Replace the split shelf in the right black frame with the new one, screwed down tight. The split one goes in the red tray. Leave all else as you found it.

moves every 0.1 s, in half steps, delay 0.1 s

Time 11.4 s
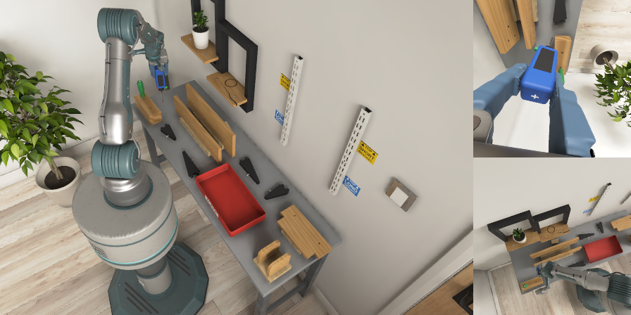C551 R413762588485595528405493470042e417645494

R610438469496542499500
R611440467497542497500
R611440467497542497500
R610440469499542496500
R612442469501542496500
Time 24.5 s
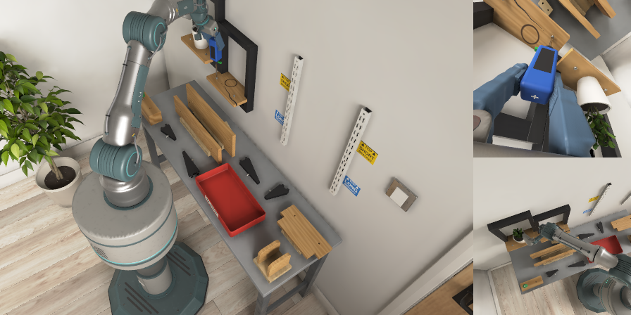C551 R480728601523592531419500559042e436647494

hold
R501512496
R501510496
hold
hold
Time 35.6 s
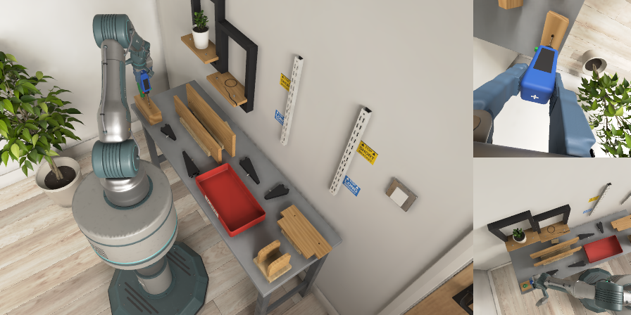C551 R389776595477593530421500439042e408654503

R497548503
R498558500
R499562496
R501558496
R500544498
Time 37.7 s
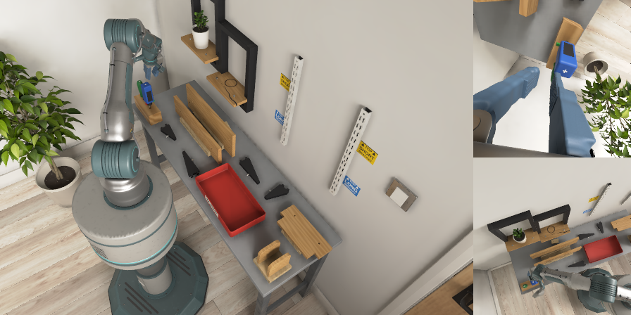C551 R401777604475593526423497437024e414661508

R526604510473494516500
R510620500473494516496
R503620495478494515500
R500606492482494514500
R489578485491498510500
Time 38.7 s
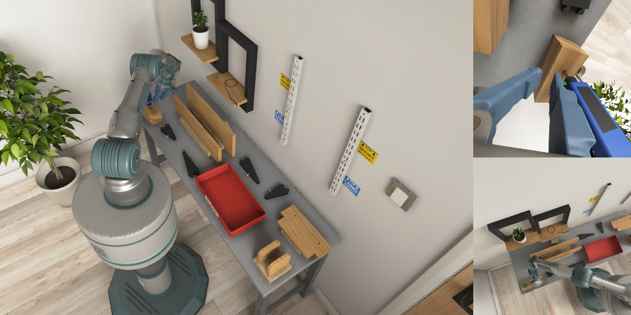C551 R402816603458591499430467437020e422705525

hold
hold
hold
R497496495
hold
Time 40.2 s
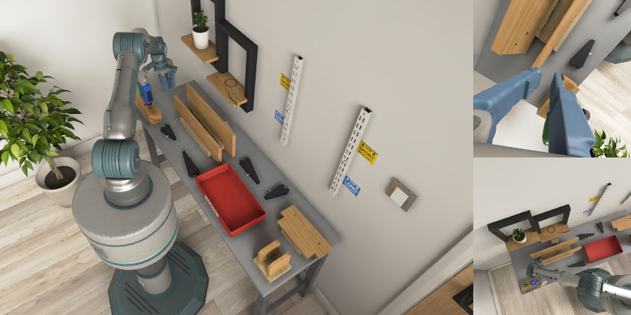C551 R423791597516599499443508418020e414679518

R567420471503464443500
R568426473503462443500
R568434475501460445500
R569442479497460444500
R568450483495462445500
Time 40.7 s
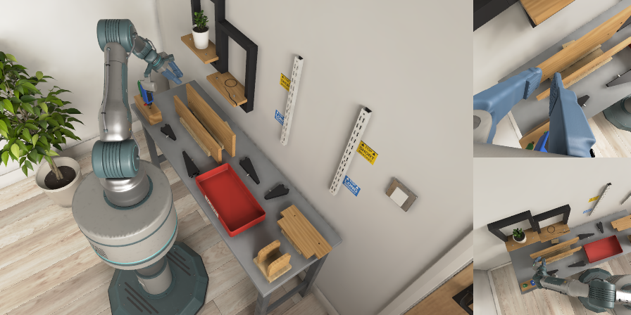C551 R442773590559579515485529405020e408661508

R567460487493460445500
R568468492493460445500
R569476494493460445500
R570484498494460447500
R574488501496458450500
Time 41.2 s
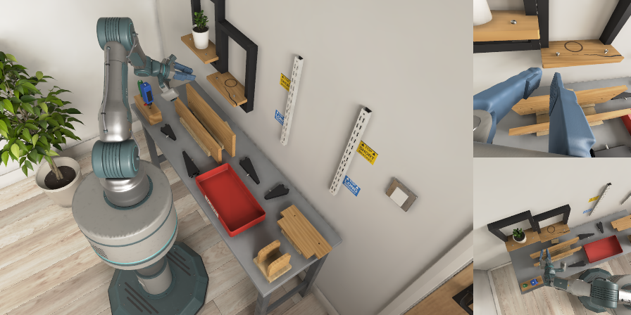C551 R460765588580546538533518407020e409659507

R575492504497456454500
R575496506499456461500
R571500513503464472500
R564504526504476482500
R556502534502486492500
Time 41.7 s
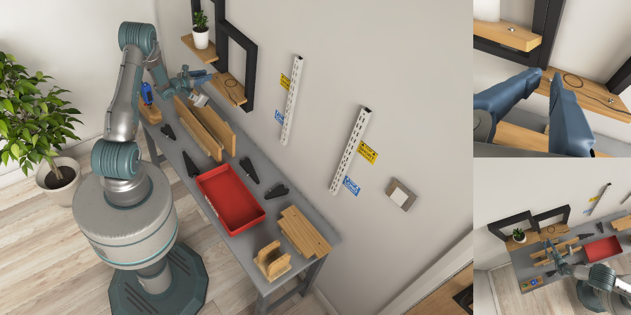C551 R480764592573520566567500426020e425664510

R543504533
R529500523
R512500509
R502496500502500499500
hold
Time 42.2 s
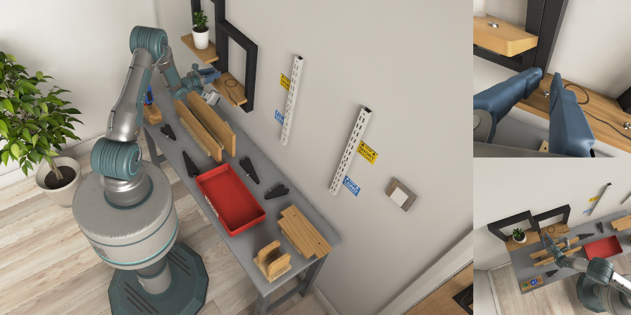C551 R488766598570518569570499428020e433669511

R500496498500500500500
R503498497
R505502497
R507506498
R509506498
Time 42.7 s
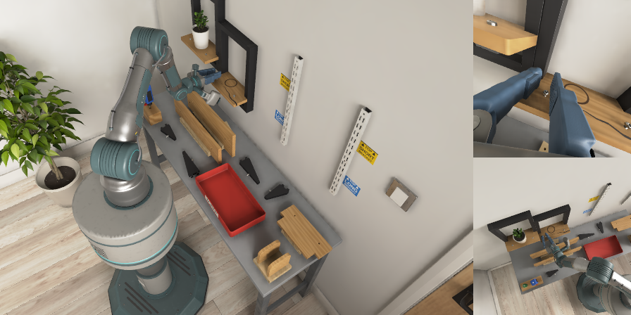C551 R488766598570518569570499429020e433670512

R507506498
R502506499
R500508498
R499508498
R500506498
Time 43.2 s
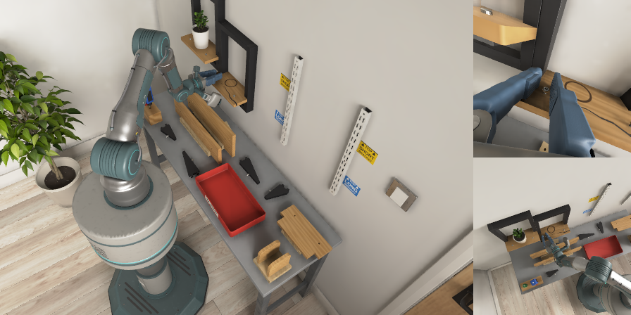C551 R489769599570518569570499428020e434672513

R501496496
R501496496
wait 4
R500496498500500500489
hold
hold
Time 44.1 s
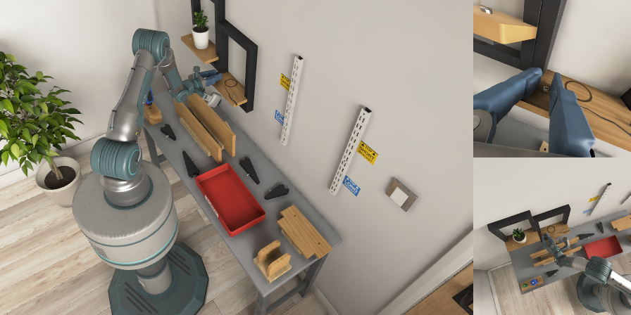C551 R489769599570518569570499429020e434673513

hold
R501498494
hold
R501496494500500500497
R501494494500500500506
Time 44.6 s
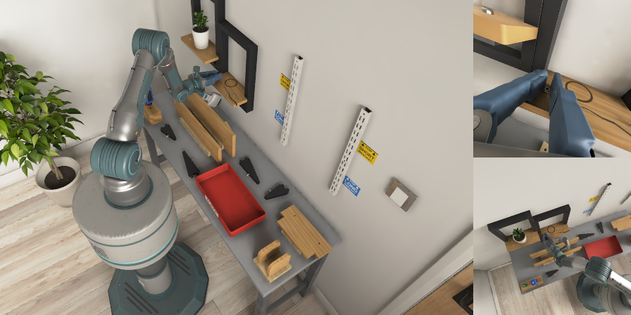C551 R489769599570518569570499429010e434673513

R501492494
hold
hold
hold
hold
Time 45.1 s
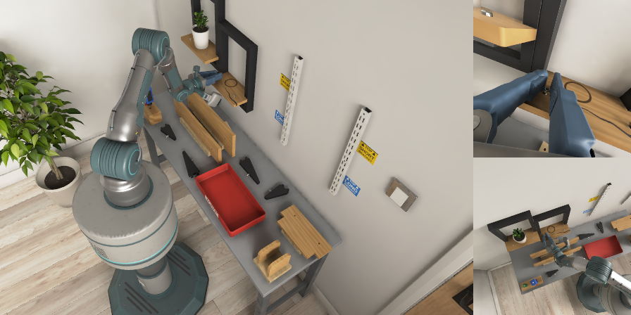C551 R489768599570518569570499429010e434672512

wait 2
R497488495
R496478493
R494470490
R491470487
R478472472
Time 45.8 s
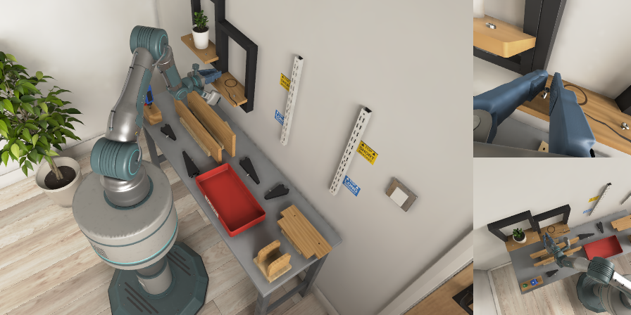C551 R488764598570518569570499429010e433669511

R470476452500504502500
R492480420493512502500
R524486393488520505500
R546488375486526507500
R554488371484530508500
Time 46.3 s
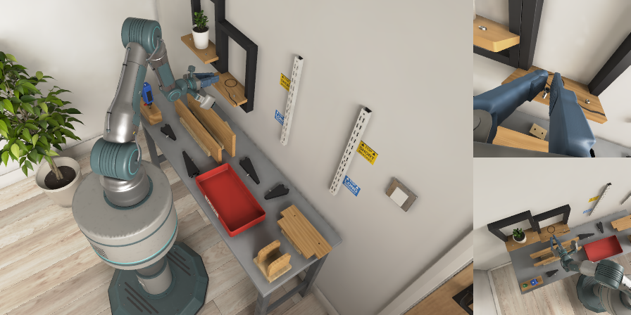C551 R488760579576524561563497422010e430658505

R554488371486530509500
R554488371488532507500
R554488371488534507500
R556490371489534510500
R556494369491534510500
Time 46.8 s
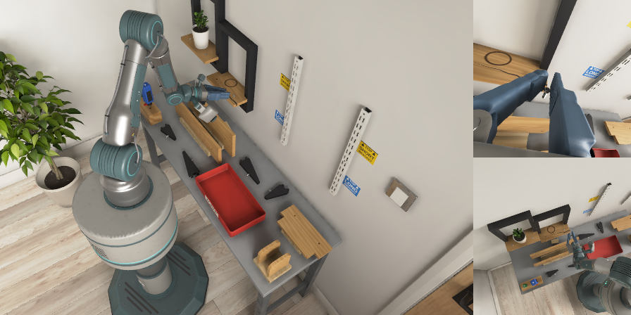C551 R501757545587536535540490409010e434646493

R558500370492536508500
R561506373490538508500
R563512375490540508500
R565520376492540506500
R568526379492540506500
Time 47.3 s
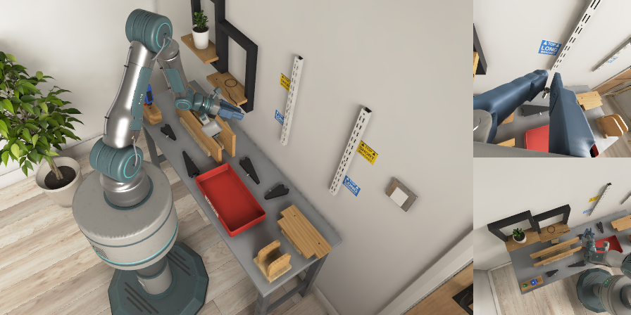C551 R517758513590544503510485402010e442641483

R569534383492540506500
R570540387494538507500
R571546392495538505500
R573548394495538503500
R572552396495536503500
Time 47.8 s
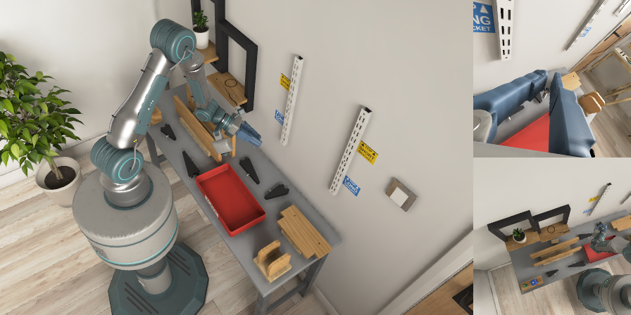C551 R535769483582548470477479405010e459647480

R572552396497536503500
R570552397500536502500
R570552397500536500500
R569552399500536498500
R571552400503534497500
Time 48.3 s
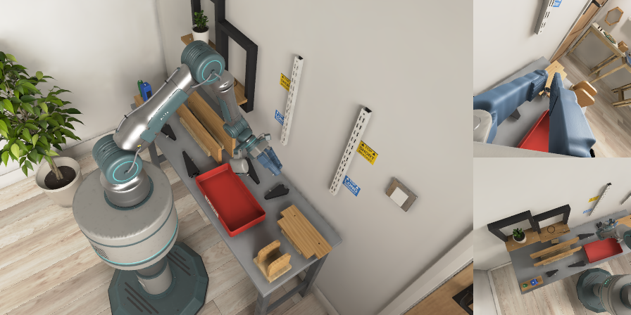C551 R554783457567549444448477418010e481661474

R569550399503532497500
R569550399505532495500
R569552401506532493500
R568552403506532491500
R569552401507530489500
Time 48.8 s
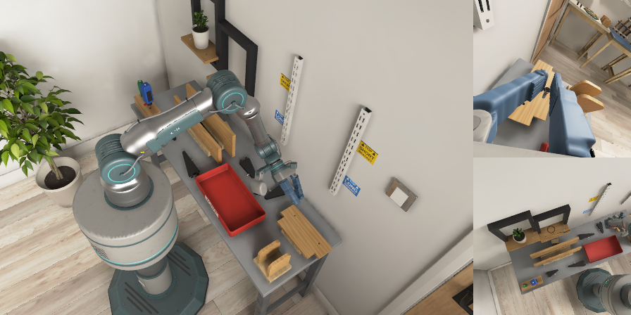C551 R573797431549549428425482436010e499679462

R569550401507528487500
R569550401508526485500
R568550407508526485500
R556552421508520485500
R541552440505514487500
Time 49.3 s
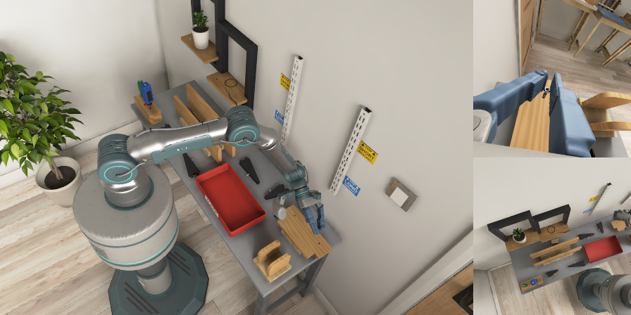C551 R591812407534550420409495458010e511702447

R523548464504508493500
R510542486501502496500
R501524496
R498506500500500498500
hold
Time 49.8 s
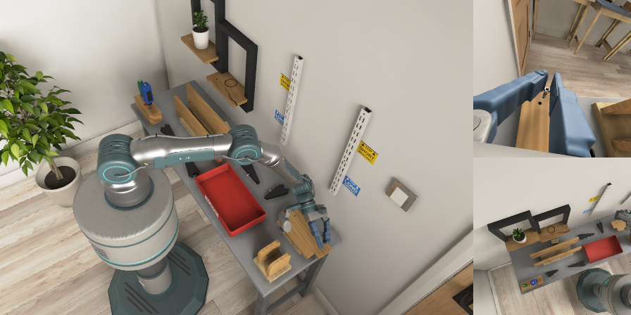C551 R596822400533549420407500462010e513718442

hold
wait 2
R496498499
R494496501
hold
hold
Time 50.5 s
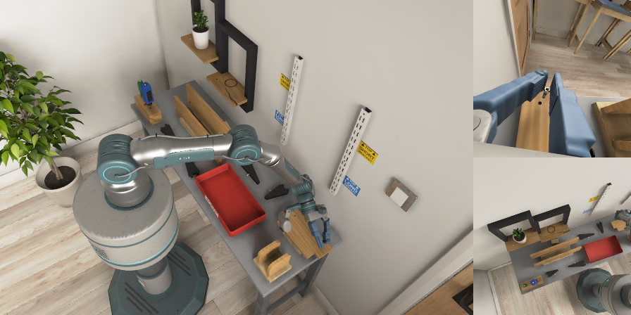C551 R595822400533550420407500463010e513718442

hold
R498498501
R497500503
R498502508
R498502510
R498502510
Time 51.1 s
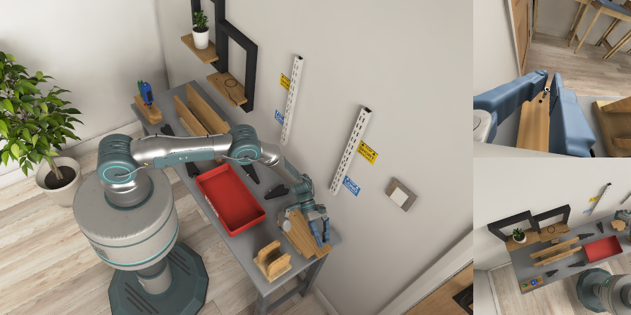C551 R595823401533550420407500463010e513718442

R498502508
R499504506
R498506501
R499506498
R499506496
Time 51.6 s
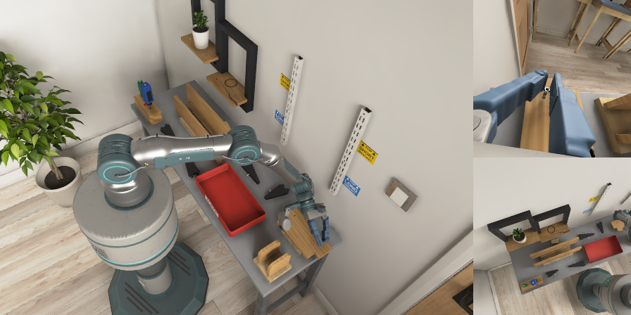C551 R596825403532550420407500463010e513721443

R499506496
R497506495
R497506497
R496506499
R496506501
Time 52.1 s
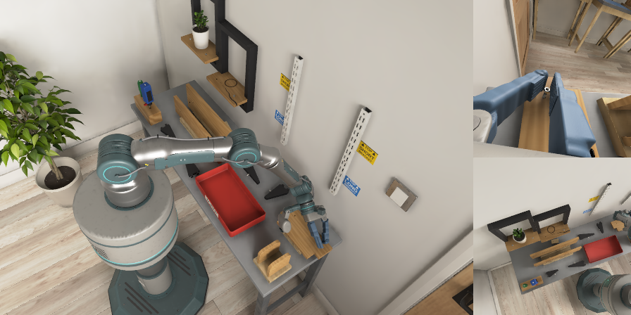C551 R596827402533550420407500463010e513723443

R497506503
R497506505
R496494499
R497492497
hold
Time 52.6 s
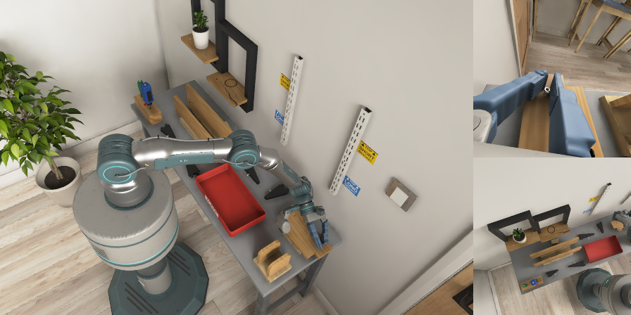C551 R596829403533550419407500463010e513725443

hold
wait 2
R498494500
R498492500
hold
hold
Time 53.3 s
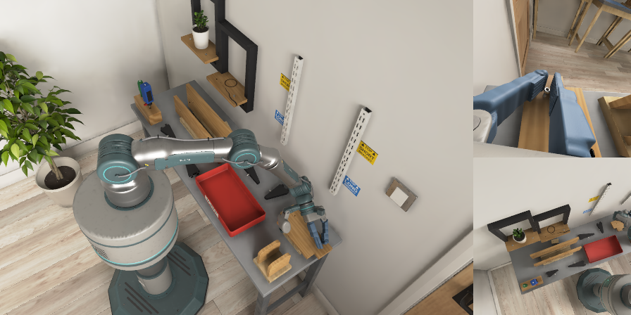C551 R596828402533550420407500462010e513724443

hold
R496496499500500500510
R494496499
hold
hold
hold
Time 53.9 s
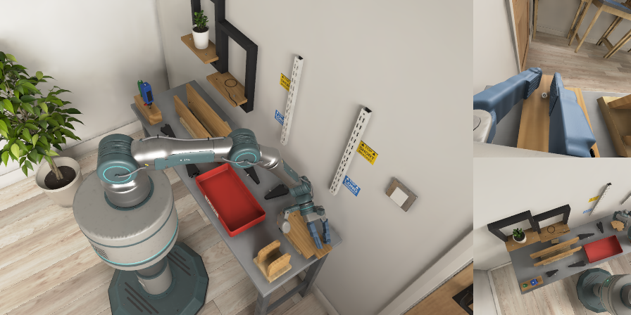C551 R595828402533550420407500463020e513724443

hold
R492476506
R486452517498498500500
R471436544495490503500
R455434569492482508500
R446432586489478510500
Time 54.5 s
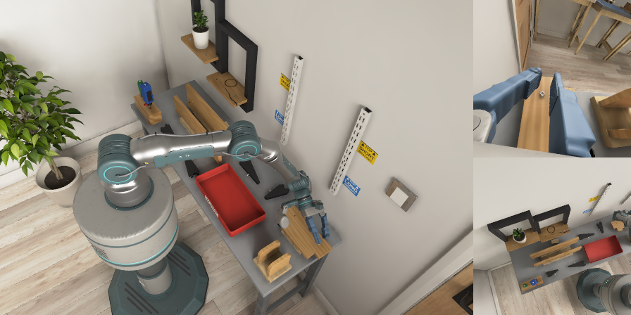C551 R593820407535549420409499459020e512714446

R441434591488476507500
R441436593488474505500
R440434595489474503500
R440434595489472502500
R440434595491470502500
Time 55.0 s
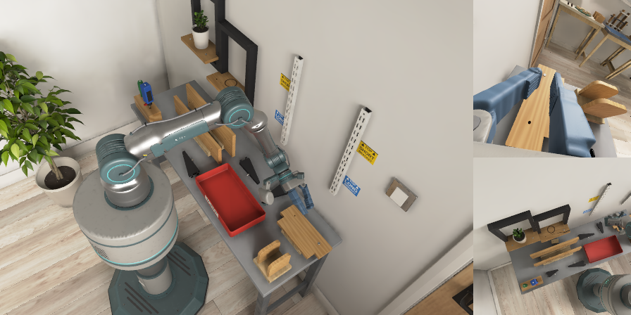C551 R578803431550544425421489440020e504691462

R440434595492470500500
R442434595493470496500
R442436597495470495500
R442436597497470495500
R440434597499468496500
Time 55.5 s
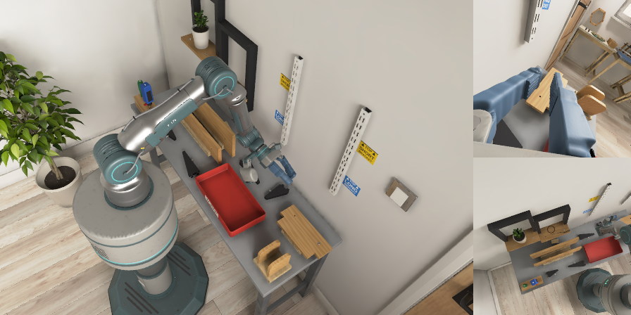C551 R563787456570538440441485421020e489673476

R440436597499468494500
R439440599500466492500
R438446602500464492500
R435452606502462492500
R433458607502462492500
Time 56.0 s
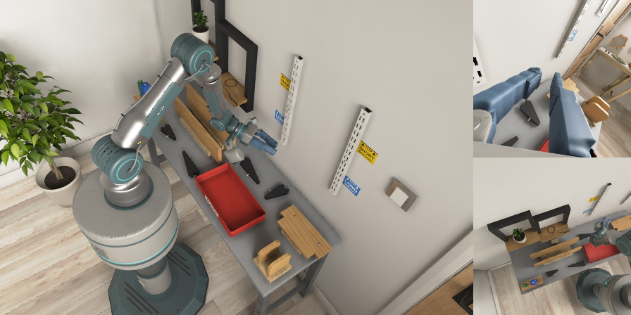C551 R547771482588533465467487406020e470659484

R433466609504460493500
R434472612504458493500
R432480611504458493500
R430486613504458493500
R430492613506458493500
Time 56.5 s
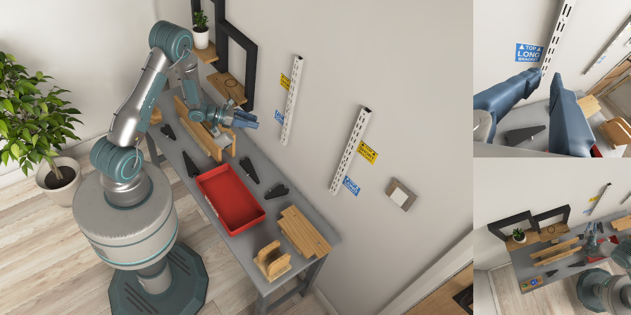C551 R530763511596528500502491400020e454653491

R430496613507458496500
R430500613507458496500
R430500613509460496500
R434502612509462496500
R443502608511464497500
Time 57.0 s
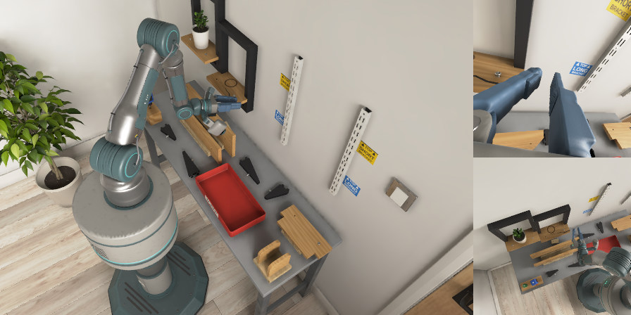C551 R511762542591522536538496408020e444656498

R479504589509474498500
R517506566504484499500
R539506542502492499500
R541506526
R526500512
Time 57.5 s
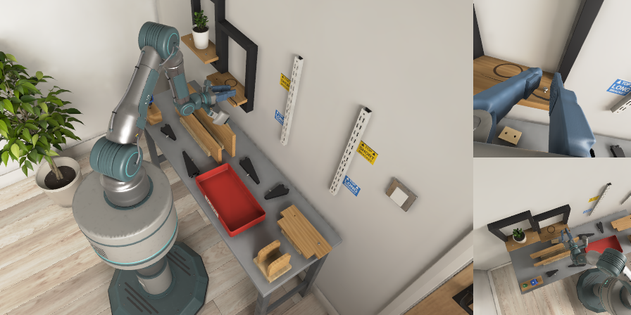C551 R508764563582518555555500417020e445662503

hold
R501498496
hold
hold
hold
